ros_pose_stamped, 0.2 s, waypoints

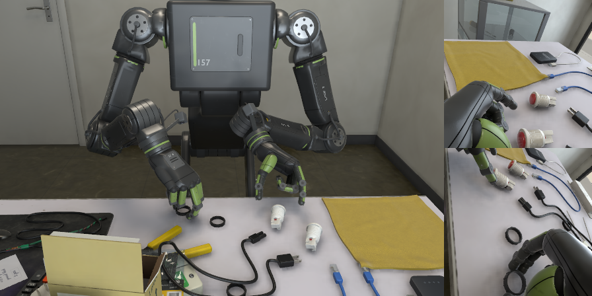R 422 -88 19, -1 0 -100, 65 76 0, 30, tips 15 22 125, 24 65 126, 7 68 126, -10 43 56, -22 42 51. L 419 124 44, 76 -18 -62, -23 -97 0, 53, tips 15 -1 124, 15 -94 125, 6 -44 74, -10 -40 66, -21 -40 58. Camera 1144 -31 499, -91 3 -42, 3 100 1
right_pose: {position: {x: 0.4218, y: -0.0879, z: 0.0187}, orientation: {x: -0.346, y: -0.938, z: 0.001, w: 0.003}}
right_gripper: {position: 0.0300}
right_thumb: {thumb_x: 0.0147, thumb_y: 0.0217, thumb_z: 0.1247}
right_index: {index_x: 0.0238, index_y: 0.0655, index_z: 0.1256}
right_middle: {middle_x: 0.0065, middle_y: 0.0680, middle_z: 0.1256}
right_ring: {ring_x: -0.0098, ring_y: 0.0431, ring_z: 0.0561}
right_little: {little_x: -0.0221, little_y: 0.0417, little_z: 0.0506}
left_pose: {position: {x: 0.4191, y: 0.1239, z: 0.0441}, orientation: {x: 0.894, y: -0.104, z: 0.433, w: 0.051}}
left_gripper: {position: 0.0528}
left_thumb: {thumb_x: 0.0146, thumb_y: -0.0009, thumb_z: 0.1242}
left_index: {index_x: 0.0148, index_y: -0.0939, index_z: 0.1254}
left_middle: {middle_x: 0.0063, middle_y: -0.0436, middle_z: 0.0740}
left_ring: {ring_x: -0.0099, ring_y: -0.0405, ring_z: 0.0657}
left_little: {little_x: -0.0212, little_y: -0.0397, little_z: 0.0585}

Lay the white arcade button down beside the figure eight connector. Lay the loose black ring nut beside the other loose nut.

right_pose: {position: {x: 0.4222, y: -0.0885, z: 0.0408}, orientation: {x: -0.344, y: -0.939, z: -0.001, w: 0.003}}
right_gripper: {position: 0.0533}
right_thumb: {thumb_x: 0.0147, thumb_y: 0.0082, thumb_z: 0.1247}
right_index: {index_x: 0.0238, index_y: 0.0830, index_z: 0.1256}
right_middle: {middle_x: 0.0066, middle_y: 0.0830, middle_z: 0.1256}
right_ring: {ring_x: -0.0098, ring_y: 0.0411, ring_z: 0.0586}
right_little: {little_x: -0.0221, little_y: 0.0406, little_z: 0.0526}
left_pose: {position: {x: 0.4054, y: 0.1267, z: 0.0817}, orientation: {x: 0.893, y: -0.104, z: 0.434, w: 0.051}}
left_gripper: {position: 0.0547}
left_thumb: {thumb_x: 0.0147, thumb_y: 0.0007, thumb_z: 0.1240}
left_index: {index_x: 0.0149, index_y: -0.0945, index_z: 0.1252}
left_middle: {middle_x: 0.0061, middle_y: -0.0432, middle_z: 0.0739}
left_ring: {ring_x: -0.0102, ring_y: -0.0404, ring_z: 0.0645}
left_little: {little_x: -0.0216, little_y: -0.0396, little_z: 0.0591}
